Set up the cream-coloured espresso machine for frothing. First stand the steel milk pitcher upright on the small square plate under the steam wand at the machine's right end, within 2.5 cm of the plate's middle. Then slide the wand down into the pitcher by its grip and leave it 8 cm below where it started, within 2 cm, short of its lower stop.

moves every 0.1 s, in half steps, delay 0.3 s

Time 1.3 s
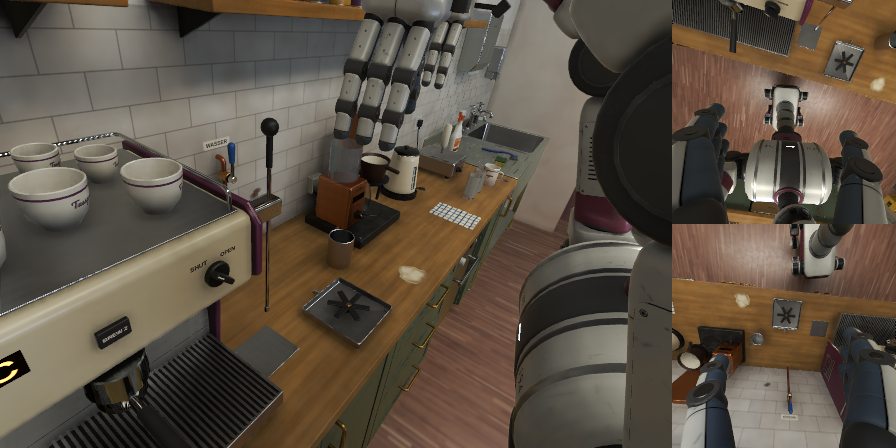C531 R551519442500600500457500410126t500425645i523574647m500574647r477574647e599500391 L518519355500600500543500590126t500576645i523426647m500426647r477426647e548502294

hold
R499502502
R495508512499504502500
R491522526499508504500
R484538544498514507500e504502528
R478552559497520509500e507504544
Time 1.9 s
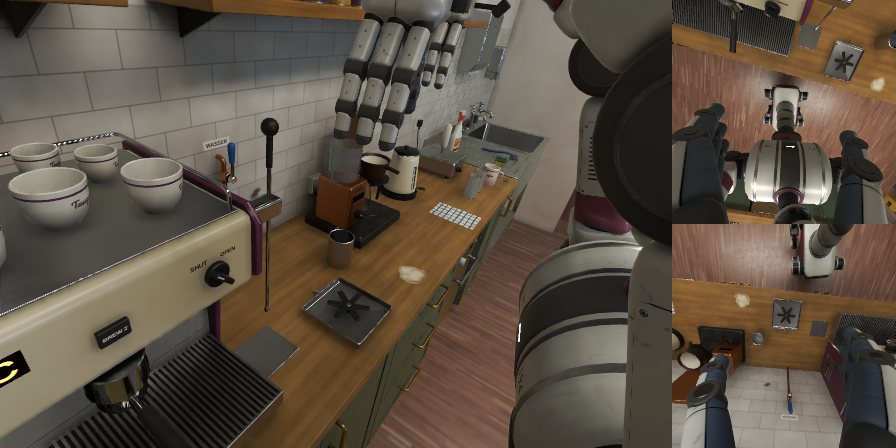C531 R551519442500600500457500410126t500425645i523574647m500574647r477574647e599500391 L518519355500600500543500590126t500576645i523426647m500426647r477426647e548502294

R472568573494526514500e508508554
R466586583493532517500e508512560
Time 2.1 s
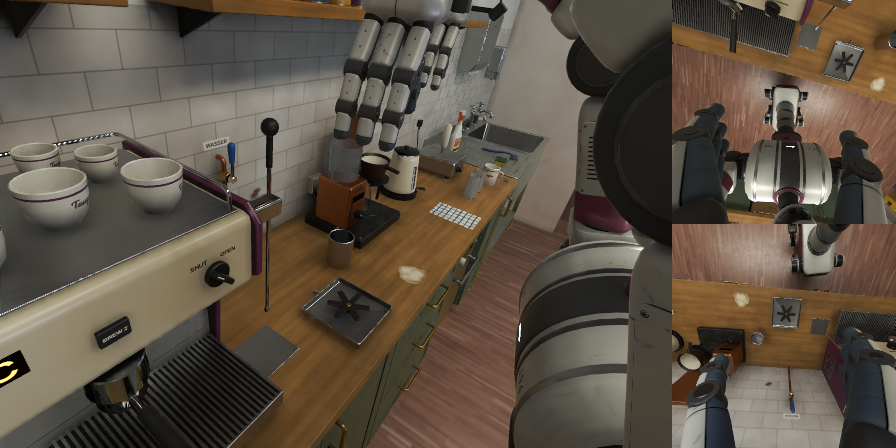C531 R550521444498600500454499411126t500425645i523574647m500574647r477574647e598501393 L518519355500600500543500590126t500576645i523426647m500426647r477426647e548502294

R462604589491538517500e510516570
R459620594489546520500e515520579
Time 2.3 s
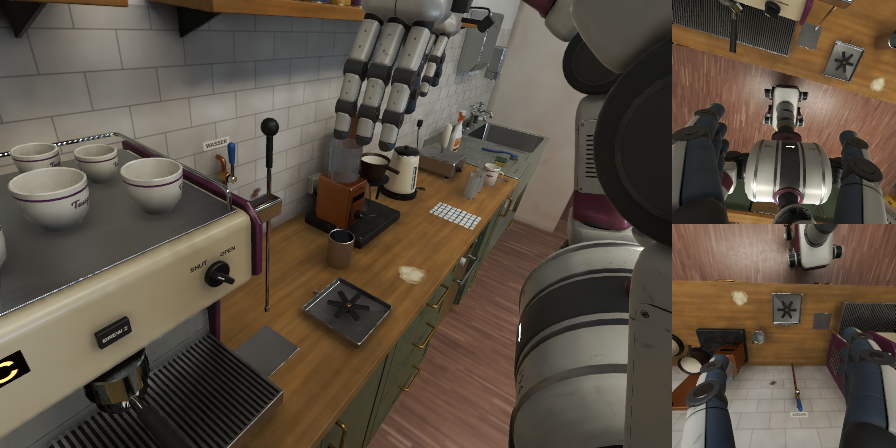C531 R548527450495600498448496415126t500425645i523574647m500574647r477574647e599501397 L518519355500600500543500590126t500576645i523426647m500426647r477426647e548502294

R457636592488552522500e519528584
R457648588484556524500e522534589
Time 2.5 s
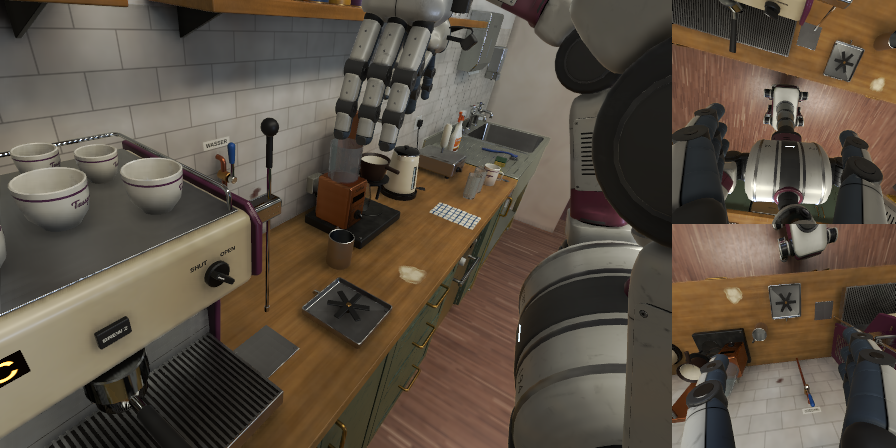C531 R544535459489599496439491421126t500425645i523574647m500574647r477574647e600502403 L518519355500600500543500590126t500576645i523426647m500426647r477426647e548502294

R459658579481560527500e526542593
R460664568477566528500e532550593
